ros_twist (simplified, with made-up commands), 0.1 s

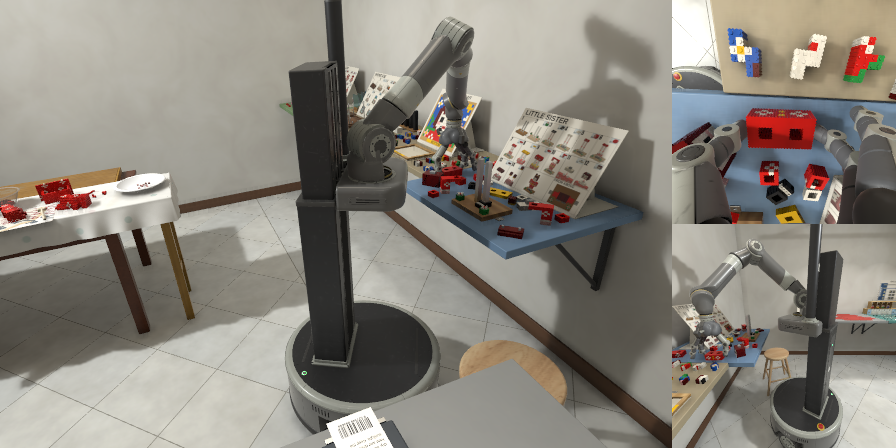R 333 488 813, 0 0 -100, 85 53 0, 81, tips 0 -58 176, 30 95 176, 0 47 178, -30 94 176. Base. Camera 209 -1232 1427, -19 87 -45, 98 18 -7

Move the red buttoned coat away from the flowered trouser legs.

twist: {linear: {x: 0.000, y: 0.000, z: 0.000}, angular: {x: 0.00, y: 0.00, z: 0.00}}
gripper: {position: 0.068}
thumb: {thumb_x: 0.000, thumb_y: -0.071, thumb_z: 0.005}
index: {index_x: 0.000, index_y: 0.000, index_z: 0.000}
middle: {middle_x: 0.000, middle_y: 0.100, middle_z: 0.015}
ring: {ring_x: 0.000, ring_y: 0.000, ring_z: 0.000}
cmd_vel: {linear: {x: 0.000, y: 0.000}, angular: {z: 0.00}}
